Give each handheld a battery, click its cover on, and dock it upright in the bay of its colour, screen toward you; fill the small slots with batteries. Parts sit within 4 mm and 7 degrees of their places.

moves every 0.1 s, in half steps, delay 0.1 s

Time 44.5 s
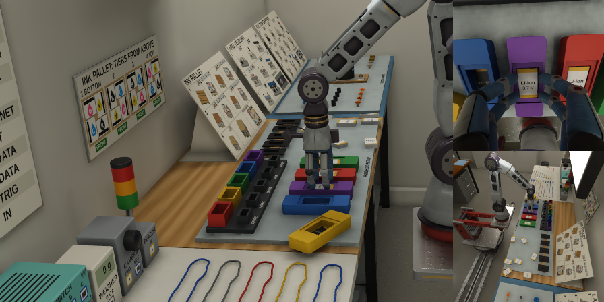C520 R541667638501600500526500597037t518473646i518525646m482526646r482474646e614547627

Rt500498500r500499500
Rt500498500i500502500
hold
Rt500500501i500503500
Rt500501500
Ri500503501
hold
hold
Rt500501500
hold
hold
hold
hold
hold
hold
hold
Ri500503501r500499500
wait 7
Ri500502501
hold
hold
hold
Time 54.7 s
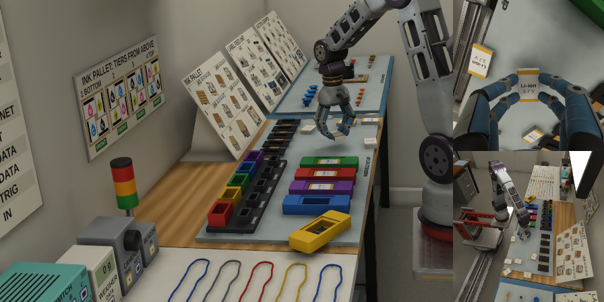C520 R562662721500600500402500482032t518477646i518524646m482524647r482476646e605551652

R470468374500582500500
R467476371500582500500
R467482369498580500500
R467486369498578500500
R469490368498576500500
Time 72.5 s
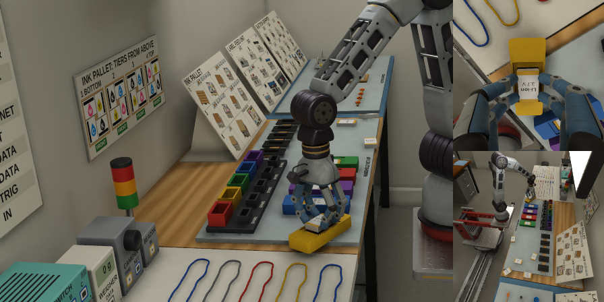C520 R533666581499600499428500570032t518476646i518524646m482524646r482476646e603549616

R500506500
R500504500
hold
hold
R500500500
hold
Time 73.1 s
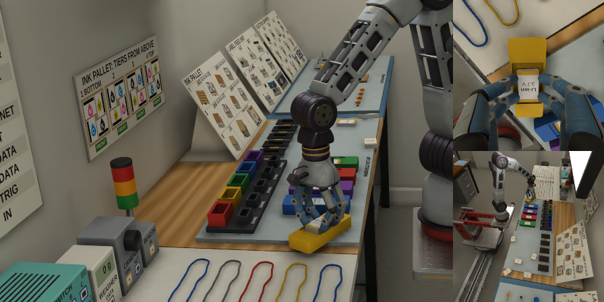C520 R533667581499600499428500570032t518476646i518524646m482524646r482476646e602549616

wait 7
Ri500488496m500490497r500511497
Rt500504499i500494499m500495499r500505499
Rt500499500i500500501m500500501r500500501
Ri500501500m500501500r500499500
Rt500499500
Rt500499500i500501499m500501499r500499499
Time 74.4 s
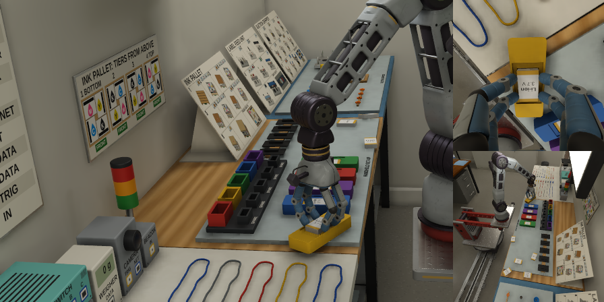C520 R533667581499600499428500570035t518474647i518525647m482525647r482474647e602549616

Rt500499500i500502500m500502500r500498500
Rt500497500i500504500m500503500r500497500
hold
Rm500503500
Rr500498500
R500502500m500502500
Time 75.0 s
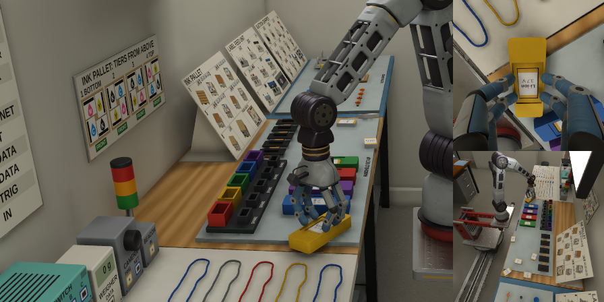C520 R533667581499600499428500570042t518471647i518529646m482528646r482472646e602549616

Rr500498500
hold
hold
Rm500501501r500499501
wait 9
Rm500502500
hold
hold
hold
Rr500499500
hold
Rm500500501
hold
hold
hold
Rr500501500
R500502500498500500500m500499500
hold
hold
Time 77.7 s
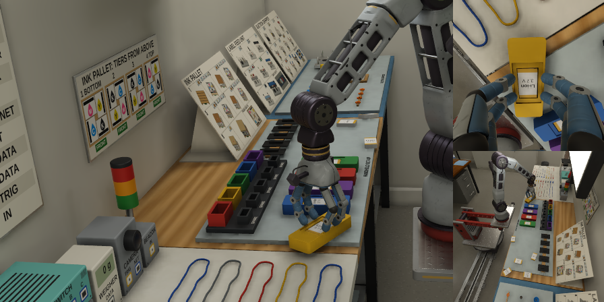C520 R533667581499600499428500570042t518471647i518529646m482529647r482472646e602549616

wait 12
Rm500501500
hold
hold
hold
hold
hold
Rr500499500
hold
hold
hold
hold
hold
hold
hold
hold
R500496500
R500488500
R500482500
R500482500
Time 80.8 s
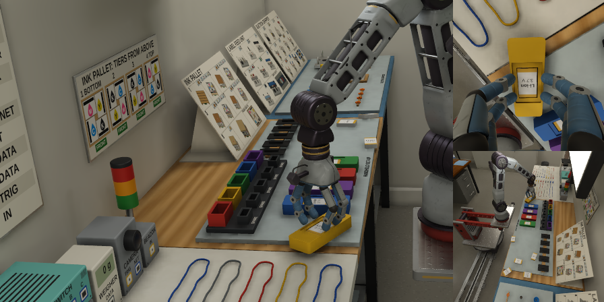C520 R533666581499600499428500570042t518471647i518529646m482529646r482471646e604548617

hold
hold
R500500500
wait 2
Rt500497501i500503501m500503501r500497501
Rt500487503i500513503m500513503r500487503
Rt500472503i500529503m500529503r500471503
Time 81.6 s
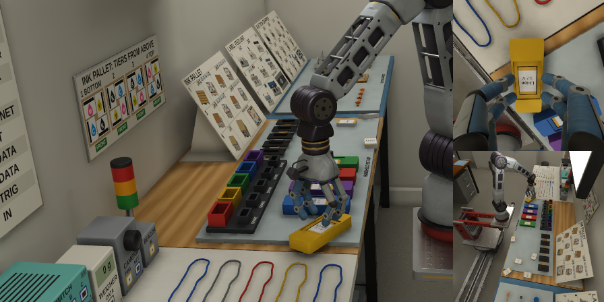C520 R533664581499600499428500570049t518467648i518532648m482532648r482468647e604548617

Rt500465501i500538500m500538500r500465501
Rt500471498i500533497m500533497r500467497
Rt500483497
Rt500489497
hold
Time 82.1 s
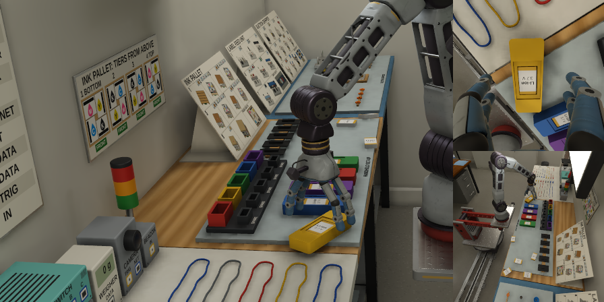C520 R533664581499600499428500570126t518429647i518573647m482573647r482428647e604548617

hold
Rt500501500
R500494504t500508500i500496500m500497500r500504500
R499484512500504500500t500511500i500493500m500493500r500507500
R500474538500510500500t500512500i500490500m500490500r500510500
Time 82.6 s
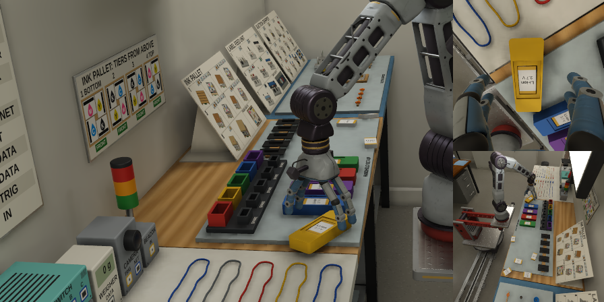C520 R533662582499600499429500570122t518432647i518569647m482570647r482431647e605548618

R499472572500516500500t500510500i500490500m500489500r500511500
R500472604500520500500t500507500i500489500m500489500r500511500
R498478625502524500500t500505500i500489500m500489500r500511500
R499484635502524500500t500504500i500489500m500489500r500511500
R499488639502522500500t500505500i500489500m500489500r500511500
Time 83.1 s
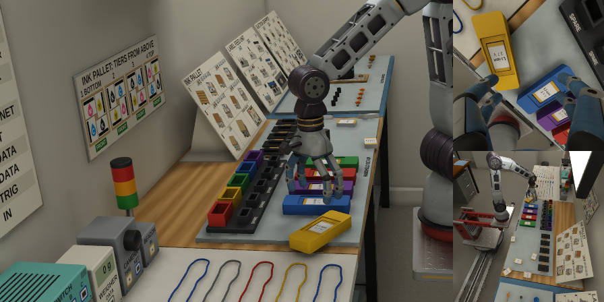C520 R533656608499600498442500582093t518444647i518553647m482553647r482447647e614547624

R499490641502522500500t500506500i500489497m500489497r500512497
R499492641502522500500t500508500i500489493m500489493r500512492
R497496641502522498500t500508500i500489489m500489489r500512488
R497496641502520498500t500509497i500489487m500489487r500510487
R497498641504520500500t500509493i500490490m500490490r500510491
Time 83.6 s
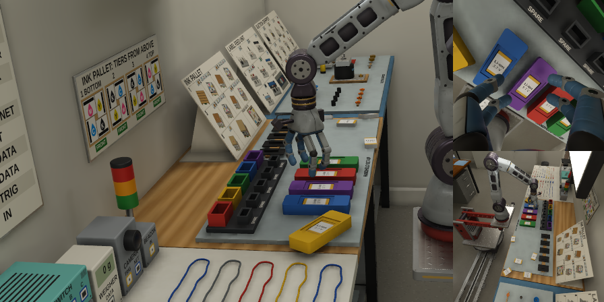C520 R532655643499600498458501591064t518455646i518535636m482535636r482466635e615547627

R497498641504520500500t500509490i500490494m500490494r500510495
R497500641504520500500t500509488i500490498m500490498r500510499
R497502641502520500500t500509490i500494499m500494499r500506499
R497502641502520500500t500509494i500495500m500495500r500505500
R496502643502520498500t500507498i500496500m500496500
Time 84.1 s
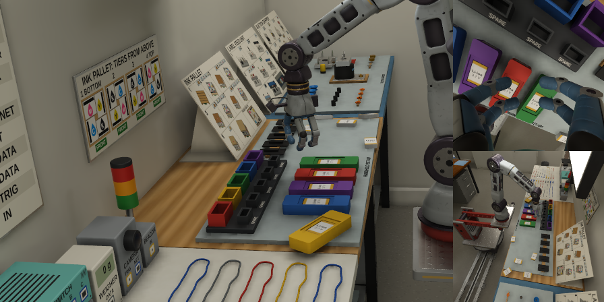C520 R532654678499600499475501597037t518470631i518523630m482523631r482478631e605548635

R498502643502518498500t500506499
R497504641502518500500t500505500
R497506641504518500500t500502500
R497506641504520500500t500503499i500497498m500497498r500504498
R497506641502518500500t500501500i500500501m500500501r500501500
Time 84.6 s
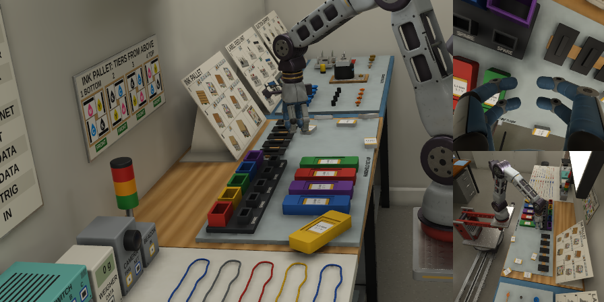C520 R532655713500600499491501600027t518477631i518520630m482520630r482480630e594554653

R497506641502518500500t500501500i500499500m500499500r500501500
R497508641502518500500t500502501i500501501m500501501r500499501
R497510641502520500500t500502500
R497512641502518500500i500501500r500499500
R497514639502518500500
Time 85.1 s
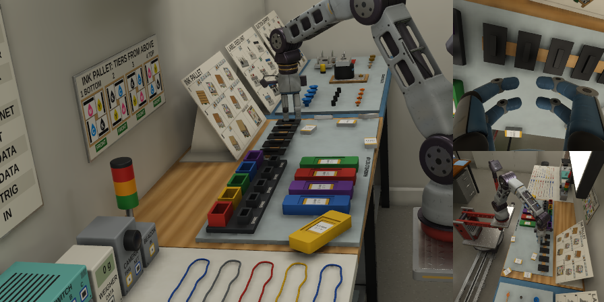C520 R532657748500600499507501600024t518480631i518519631m482519631r482481631e585566675

R497514639502518500500
R497518639500518500500
R499522633500516500500
R500526623502514500500
R498528607502512500500
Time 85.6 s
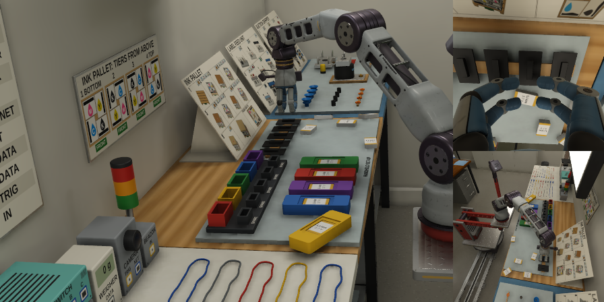C520 R532662782500600499521501598025t518480631i518520631m482519631r482480630e578590700

R496532585
R498534558
R499526532
R499516514
R498506504
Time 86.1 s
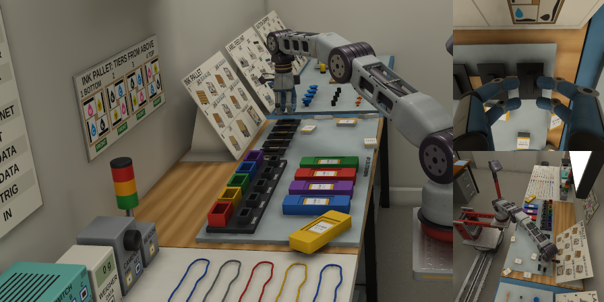C520 R531668795500600499524501597025t518480631i518520631m482519631r482480630e575610712

R498502500
hold
hold
hold
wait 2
R502504500
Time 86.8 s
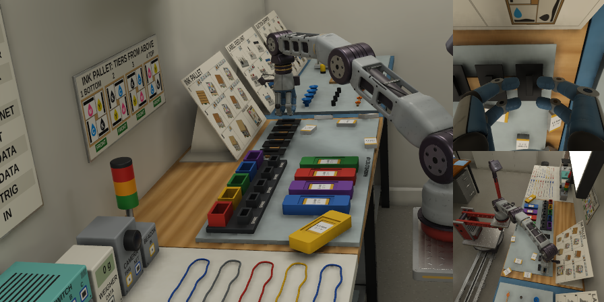C520 R531669795500600500524500597025t518480631i518520631m482519631r482480630e575610712

R504510500
R506516501500502500500
R506520501
R504522500
R502522500
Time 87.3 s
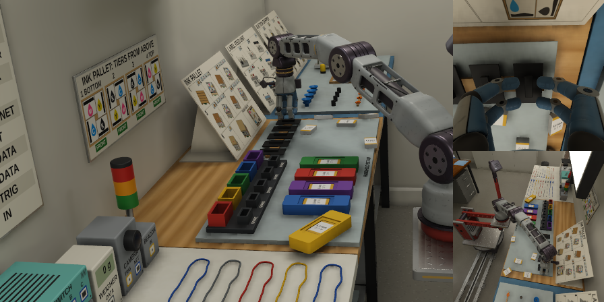C520 R532673795500600500525500597025t518480631i518520631m482519631r482480630e576609712

R500518500
R500516500
R500508500
hold
hold
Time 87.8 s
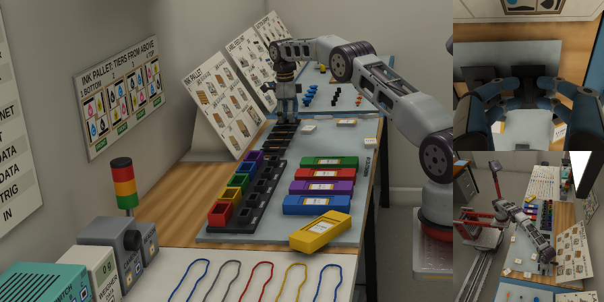C520 R532676795500600500525500597025t518480631i518520631m482519631r482480630e576609712

Rt500502500i500498500m500498500r500502500
Rt500505500i500495500m500495500r500505500
Rt500505500
Rt500504500i500495500m500495500r500505500
Rt500503500i500495500m500495500r500505500
Rt500503500i500495500m500495500r500505500
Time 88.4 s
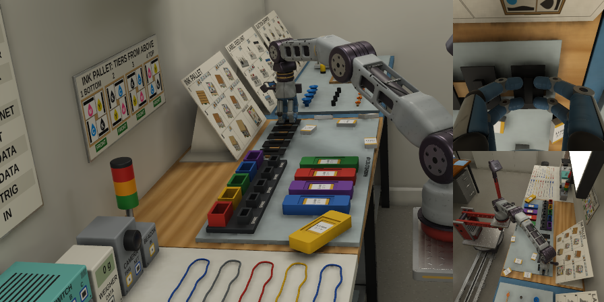C520 R532676795500600500525500597013t518485631i518514631m482514631r482486631e576609712

Rt500503500i500498500m500499500r500500499
Rt500500499i500498498m500497498r500503498
Rt500501497i500494496m500494496r500506496
Rt500503497i500491495m500491495r500509496
Ri500492496
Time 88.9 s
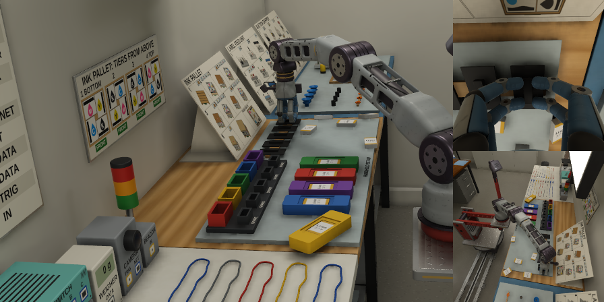C520 R532676795500600500525500597010t518486630i518512630m482512630r482487630e576609712

Ri500494497
Rm500493496
hold
Rr500508496
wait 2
R500486500
R500470496
R503452474
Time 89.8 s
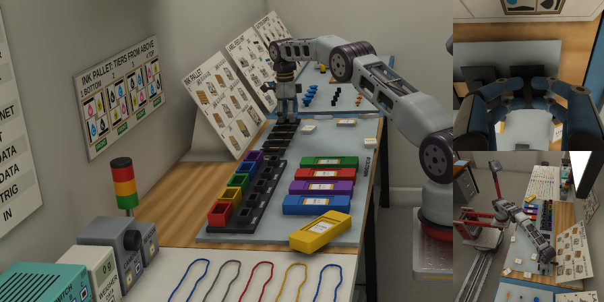C520 R532674795500600500525500597010t518486630i518512630m482512630r482487630e576609711

R509446447
R516448418
R519462400
R520472390
R519478388
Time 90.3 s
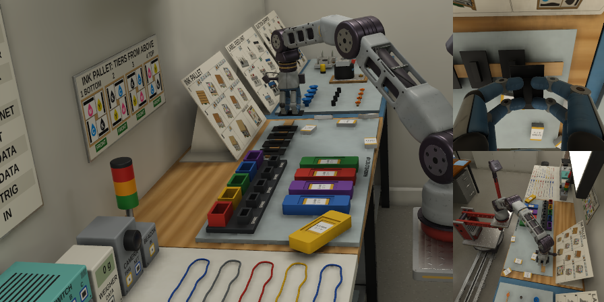C520 R535663778500600500525500597010t518486630i518512630m482512630r482487630e582581694

R521486387
R521488387
R521490387
R519492388
R519494386
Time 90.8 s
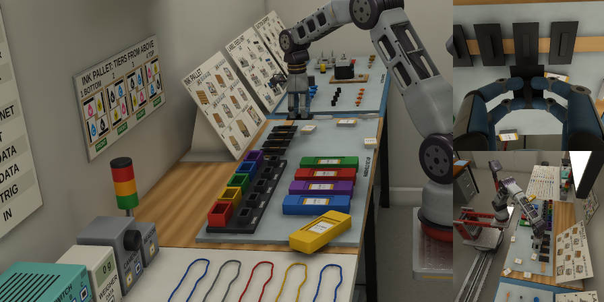C520 R541660750500600500525500597010t518486630i518512630m482512630r482487630e590563673

R521496387
R521498387
R519502388
R519502388
R519504388
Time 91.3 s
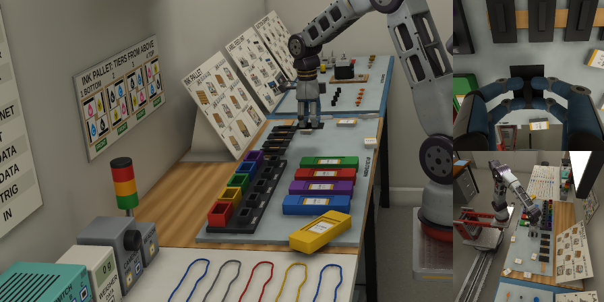C520 R545659721500600500525500597010t518486630i518512630m482512630r482487630e599552653

R521508387
R521512387
R522516389
R518522396
R516530414
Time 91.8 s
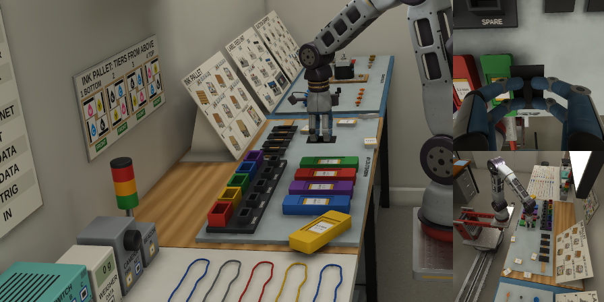C520 R551662693500600500525500597010t518486630i518512630m482512630r482487630e609548637

R510534439i500495498
R505528467
R503518486500500502500
R502510498
hold
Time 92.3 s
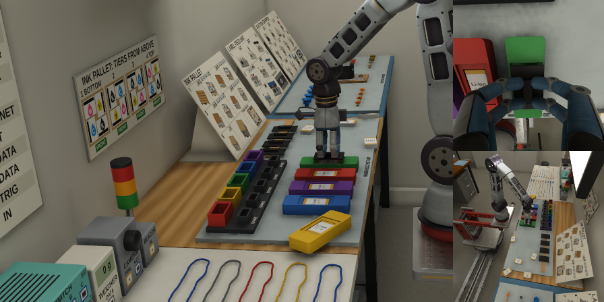C520 R552668682499600500525500597010t518486630i518512630m482512630r482487630e611547634

hold
hold
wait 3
R498500500500502498500
R498502498
R498504498
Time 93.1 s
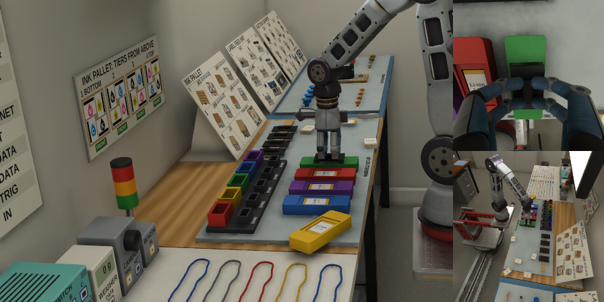C520 R552669682500600500526500597010t518486630i518512630m482512630r482487630e610547635

R498504498
R498506498
R500508500500502500500
R500508500
R500508500
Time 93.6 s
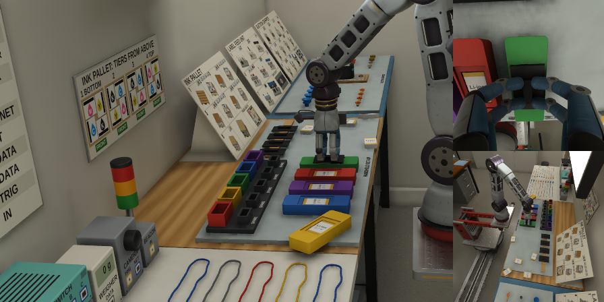C520 R552670682500600500527500596010t518486630i518512630m482512630r482487630e609548636

R500510500
R500514500
R500516500
R500520500
R500520500i500493497m500492497
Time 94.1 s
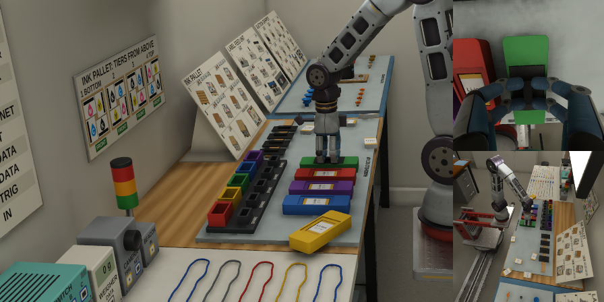C520 R552672682500600500527500596010t518486629i518512629m482512629r482487629e608548636

hold
R500512500
R500504500
R500498500
R500490500
R500490500
R500490500
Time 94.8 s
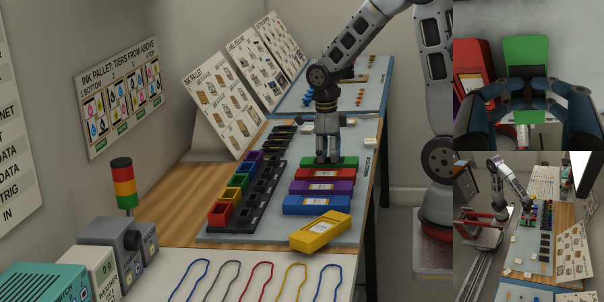C520 R552671682500600500527500596010t518486630i518512630m482512630r482487630e609548636

hold
hold
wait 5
R500502500
R500506500t500503498i500495498m500494497r500506497
R500506500t500501499i500498499m500498499r500502499
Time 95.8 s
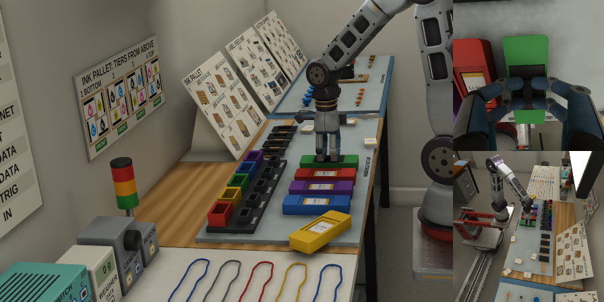C520 R552671682500600500527500596010t518486630i518511630m482512630r482487630e609548636

Rt500499500i500501500m500501500r500499500
hold
Rt500499500m500501500r500499500
Rt500499500i500501500r500499500
Rt500497500i500503500m500503500r500497500
Rt500496500i500504500m500504500r500496500
Rt500497500r500497500
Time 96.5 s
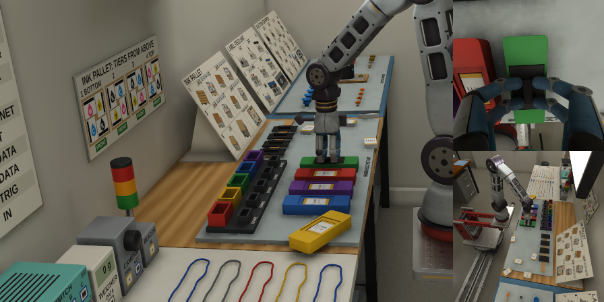C520 R552671682500600500527500596016t518483630i518514630m482515631r482484630e609548636

Rt500499500i500503500m500503500
hold
Ri500502500
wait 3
R500486500
R498472502t500499501i500501500m500501500r500499500
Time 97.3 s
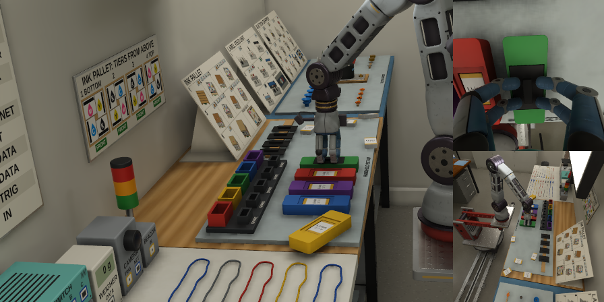C520 R552671682500600500527500596022t518481630i518519630m482519631r482481630e609548636

R496456518
R490452539
R482454568r500499500
R475466591500498498500
R472478605
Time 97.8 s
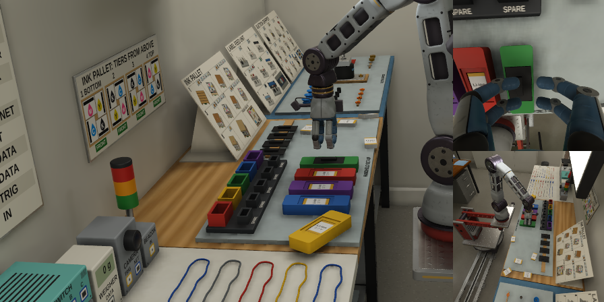C520 R550660691500600500527500596024t518480631i518520630m482520631r482480630e608548638

R470486607
R470490609
R470494609
R470496609500498502500
R470500607
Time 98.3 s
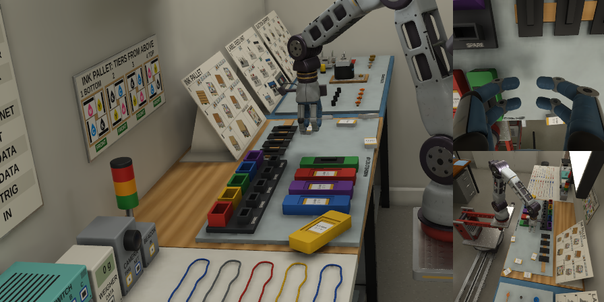C520 R542657719501600500526500597024t518480631i518520630m482520631r482480631e596554656

R472502609
R472504609502500500500
R472506609
R470508607
R470512607
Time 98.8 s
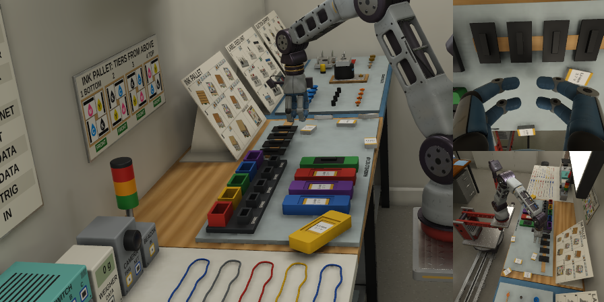C520 R535658746500600499525501597024t518480631i518520630m482520631r482480631e586566675

R470516607
R472522605
R473528599502498500500
R479536578
R485538556
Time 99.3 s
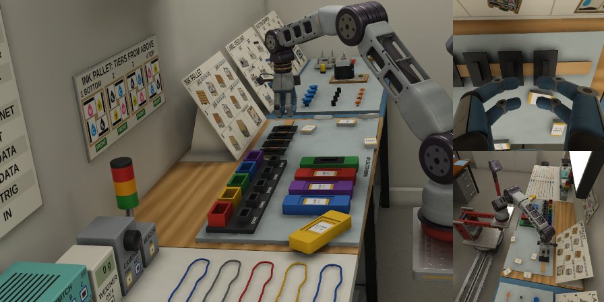C520 R528663772501600500524500597024t518480631i518520630m482520631r482480631e577585695

R493530529
R495520511
hold
R500504500
hold
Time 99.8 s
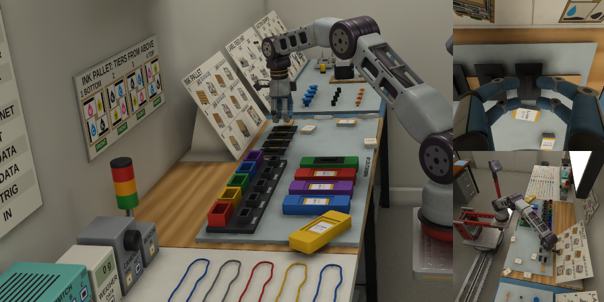C520 R527669777500600500524500597024t518480631i518520630m482520631r482480631e576589698

hold
hold
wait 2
R500506500
R502510500
R504516500500502500500
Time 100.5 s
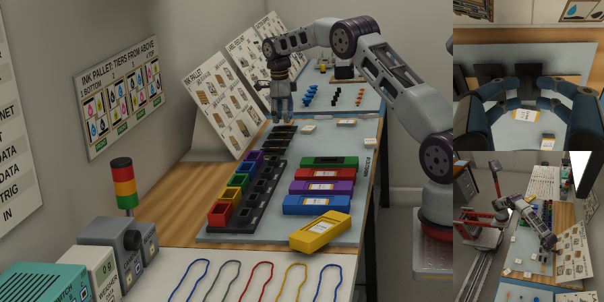C520 R527670777500600500524500597024t518480631i518520630m482520631r482480631e576589698

R504518500
R502522500
R502522500
R500518500
R500514500
